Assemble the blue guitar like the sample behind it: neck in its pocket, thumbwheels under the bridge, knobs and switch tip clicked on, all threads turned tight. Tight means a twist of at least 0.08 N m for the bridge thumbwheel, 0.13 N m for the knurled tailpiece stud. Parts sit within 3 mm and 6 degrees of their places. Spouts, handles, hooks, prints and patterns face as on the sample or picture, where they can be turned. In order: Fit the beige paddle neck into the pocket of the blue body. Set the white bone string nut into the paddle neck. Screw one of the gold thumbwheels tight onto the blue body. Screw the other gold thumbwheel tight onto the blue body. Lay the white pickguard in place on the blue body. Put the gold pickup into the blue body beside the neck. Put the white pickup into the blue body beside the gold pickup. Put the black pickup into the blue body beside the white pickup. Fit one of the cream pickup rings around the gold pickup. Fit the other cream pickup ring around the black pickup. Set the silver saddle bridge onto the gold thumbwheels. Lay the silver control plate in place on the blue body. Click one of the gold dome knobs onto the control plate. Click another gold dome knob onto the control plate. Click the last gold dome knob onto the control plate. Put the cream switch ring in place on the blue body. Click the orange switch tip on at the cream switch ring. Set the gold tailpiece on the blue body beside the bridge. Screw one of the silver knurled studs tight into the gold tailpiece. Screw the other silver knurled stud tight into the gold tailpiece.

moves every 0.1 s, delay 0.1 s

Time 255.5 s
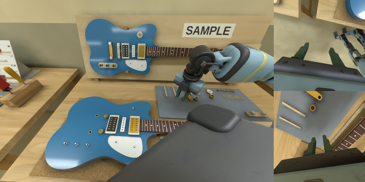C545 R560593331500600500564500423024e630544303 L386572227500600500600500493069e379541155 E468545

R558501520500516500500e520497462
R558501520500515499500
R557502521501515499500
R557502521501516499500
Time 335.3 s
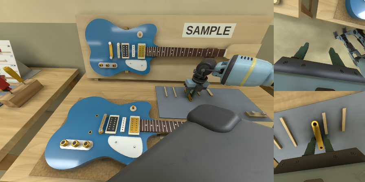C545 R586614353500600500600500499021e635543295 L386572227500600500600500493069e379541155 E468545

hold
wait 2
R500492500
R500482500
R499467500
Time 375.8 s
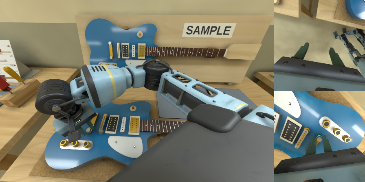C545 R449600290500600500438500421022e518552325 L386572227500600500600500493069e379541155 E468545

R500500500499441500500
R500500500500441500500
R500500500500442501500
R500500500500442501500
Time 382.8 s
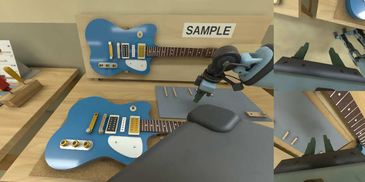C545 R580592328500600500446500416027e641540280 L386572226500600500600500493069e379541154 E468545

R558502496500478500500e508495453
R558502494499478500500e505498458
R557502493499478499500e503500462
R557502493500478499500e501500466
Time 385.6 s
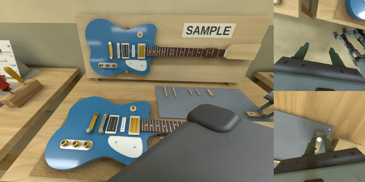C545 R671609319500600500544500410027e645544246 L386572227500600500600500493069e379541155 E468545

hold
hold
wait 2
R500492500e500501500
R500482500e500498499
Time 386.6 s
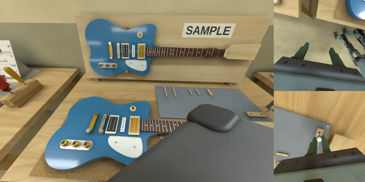C545 R670597319500600500546500411016e645541245 L386572227500600500600500493069e379541155 E468545

R461486505500487500500e499496495
R450495506500482501500e500500498
R445500507500480501500e500500501
R443501507500480501500e500499505
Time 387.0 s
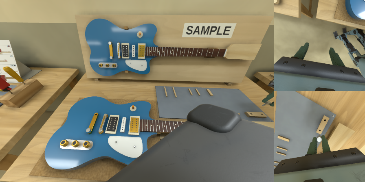C545 R654589321500600500562500422016e645539244 L386572227500600500600500493069e379541155 E468545

R442501507499479501500e501500511
R442500507500479501500e502503514
R442500507500480501500e502503519
R443500507500480500500e501502526
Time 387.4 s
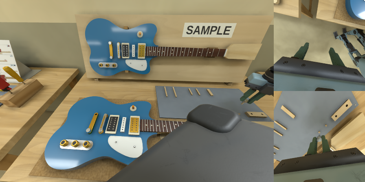C545 R629589324500600500583500444016e645539248 L386572227500600500600500493069e379541155 E468545

R443501506500480500500e500503531
R443501506500479501500
R443500506499479501500
R443500505499480501500
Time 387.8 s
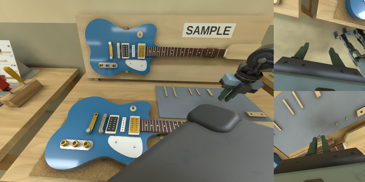C545 R604589326500600500596500472016e645540261 L386572227500600500600500493069e379541155 E468545

R443500504500480501500
R443500503500480501500
R443500501500479500500
R443500500500479500500
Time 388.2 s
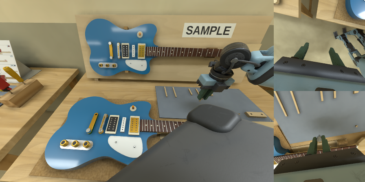C545 R579589328500600500600500503016e641540282 L386572227500600500600500493069e379541155 E468545

R443500500500480501500
R443501499500480501500
R443500498500480501500
R443500496500479500500e452507550
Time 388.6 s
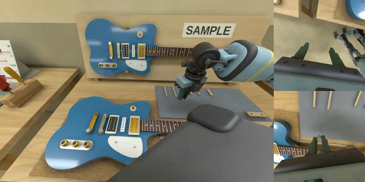C545 R550589327500600500593500538016e623546311 L386572227500600500600500493069e379541155 E468545

R443500495500479500500e448504545
R443500495500480500500e444504540
R443500494500480501500e445503533
R443500492500479501500
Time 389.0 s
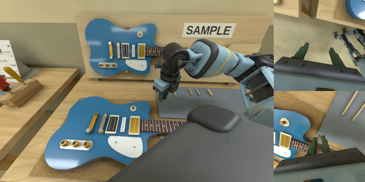C545 R525589324501600500577500564016e599547329 L386572227500600500600500493069e379541155 E468545

R443500491500480501500
R443501490500480501500
R443500490500479501500
R444500490500480500500
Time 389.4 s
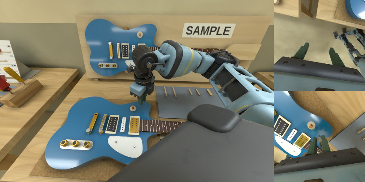C545 R503589321500600500557500582016e578549336 L386572227500600500600500493069e379541155 E468545

R443500490500480500500e442497503
R443500491500480501500
R443500490500479501500
R444499490500480501500
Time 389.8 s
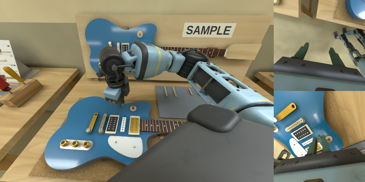C545 R479589316501600499529500596016e552548337 L386572226500600500600500493069e379541155 E468545

R447502491501484501500
R453505492501488501500
R465506495500494501500
R478505497500498501500
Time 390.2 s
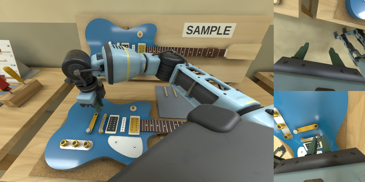C545 R456590311501600500504500600016e530547331 L386572227500600500600500493069e379541155 E468545

R490503499
hold
hold
hold
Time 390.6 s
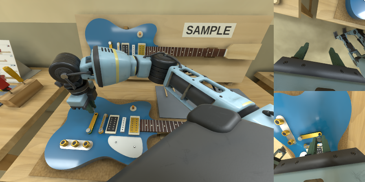C545 R450591310500600500502500600016e525548328 L386572226500600500600500493069e379541155 E468545

hold
R501506500
R502512500
R502514500
R501511500
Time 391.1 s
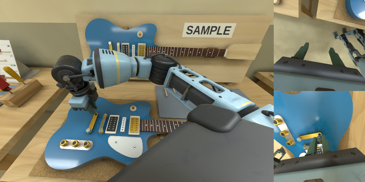C545 R450594310500600500502500600016e525549329 L386572226500600500600500493069e379541155 E468545

R500511500
R500512500
R500508500
hold
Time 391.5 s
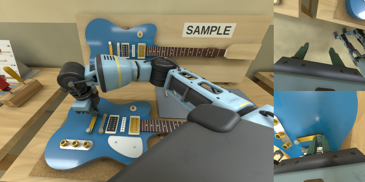C545 R450599310500600500502500600016e526552329 L386572226500600500600500493069e379541155 E468545

hold
R500502500500524500500
R500502500500548500500
R500502500500557499500
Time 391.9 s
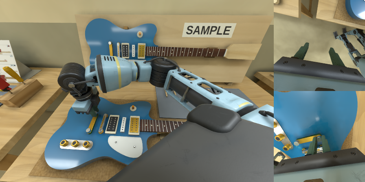C545 R450599310500600500516500599016e526552329 L386572226500600500600500493069e379541155 E468545

R500502500500559500500
R500502500500559500500
R500502501500558500500
R500502501500559500500
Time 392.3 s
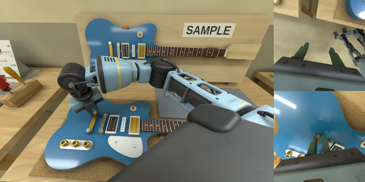C545 R450599310500600500590500543016e525554328 L386572226500600500600500493069e379541155 E468545

R500502501500559499500
R500502501500559500500
R500502501500559500500
R500502501500559499500
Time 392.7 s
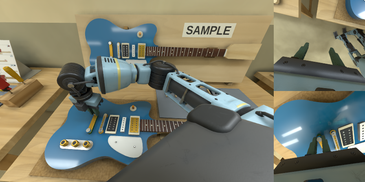C545 R450599310500600500595500468016e525555328 L386572227500600500600500493069e379541155 E468545

R501502502500559499500
R501502502500559500500
R501502502500559500500
R501502501500559499500
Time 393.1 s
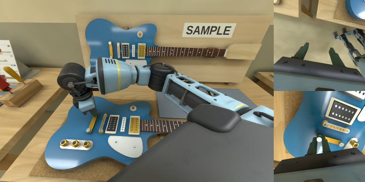C545 R450599310500600500537500407016e525557328 L386572227500600500600500493069e379541155 E468545

R501502501500559499500
R502502501500559499500
R502502501500558499500
R502502501500558499500
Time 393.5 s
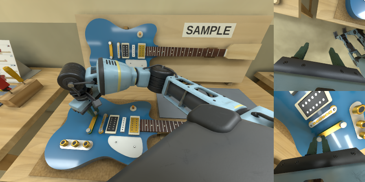C545 R450599310500600500452500412016e525560327 L386572227500600500600500493069e379541155 E468545

R502502501500559499500
R502502500500559499500
R502502500500559499500
R501502500500559499500
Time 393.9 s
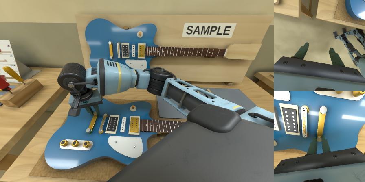C545 R450599310500600500402500480016e524563326 L386572227500600500600500493069e379541155 E468545

R501502500500559500500
R501502500500559500500
R501502500500555499500
R501502500500535499500
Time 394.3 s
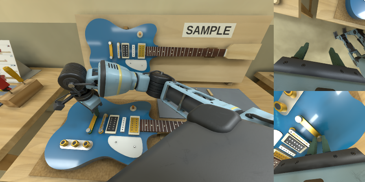C545 R450599310500600500422500563016e524566325 L386572227500600500600500493069e379541155 E468545

hold
R500502500
R500502500500501500500
hold
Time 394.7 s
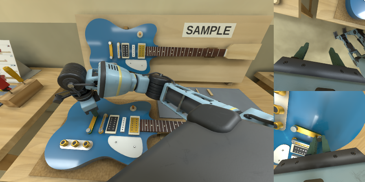C545 R450599310500600500444500583016e523568325 L386572227500600500600500493069e379541155 E468545

hold
R500502500500500500510
R500502500500500500506
hold
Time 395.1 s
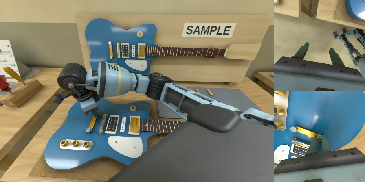C545 R450599310500600500445500583019e523568324 L386572226500600500600500493069e379541155 E468545

hold
R500499500500496500500
R500499500500475500500e505475509
R500500500499453500500e507459513
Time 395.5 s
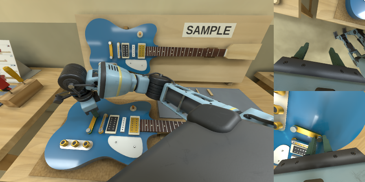C545 R450600310500600500443500582022e524568324 L386572226500600500600500493069e379541155 E468545

R501499500499444500500
R500500500499442500500
R499500500500441500500
R500500500500441500500
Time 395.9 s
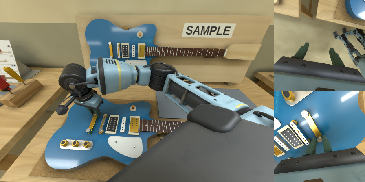C545 R450600310500600500402500519022e525557328 L386572227500600500600500493069e379541155 E468545

R500500499500441500500
R500499500500442500500
R500499500500442501500
R500500500499441501500
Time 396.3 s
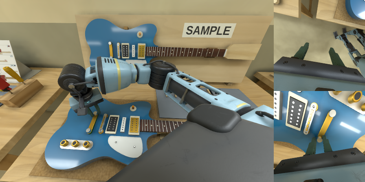C545 R450600310500600500423500436022e525555328 L386572227500600500600500493069e379541155 E468545

R500500500499441500500
R500500501500441500500
R500500500500441500500
R500500500500442500500
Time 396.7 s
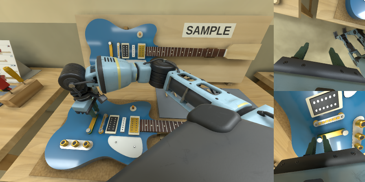C545 R450600310500600500501500400022e526553329 L386572227500600500600500493069e379541154 E468545

R500500500500442501500
R500500500500441501500
R500500500500441500500
R500500500500441500500
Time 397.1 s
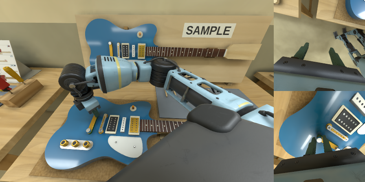C545 R450600310500600500584500446022e526552329 L386572227500600500600500493069e379541154 E468545

R500500500500441500500
R500500500500442500500
R500500500500442500500
R500500500500441500500
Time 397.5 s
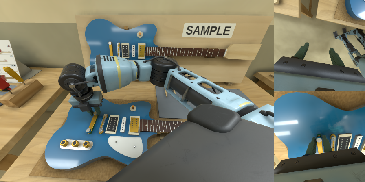C545 R450600310500600500598500520022e526551329 L386572227500600500600500493069e379541155 E468545

R500500500500441500500
R500500500500441500500
R500500500500441500500
R500500500500446500478
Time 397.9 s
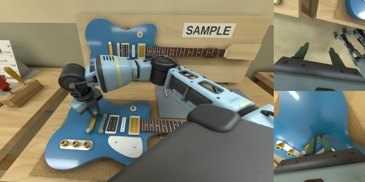C545 R450600310500600500546500589022e526550329 L386572227500600500600500493069e379541155 E468545

R500500500500466500500
hold
R500500500500498500500
R500500500500504500500
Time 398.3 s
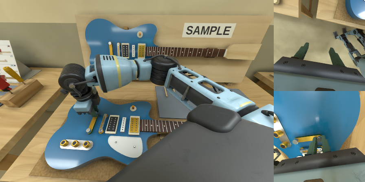C545 R450600310500600500496500600016e526550329 L386572227500600500600500493069e379541155 E468545

R500500500500525499500
R500500500500547499500
R500501500500557500500
R500501500500559500500
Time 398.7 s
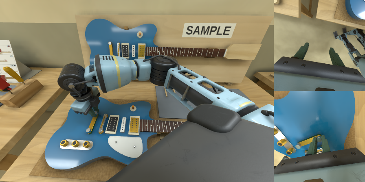C545 R450600310500600500531500595016e525550329 L386572227500600500600500493069e379541155 E468545

R500501501500559500500
R500501501500559500500
R500501501500560500500e502499501
R501501501501560500500
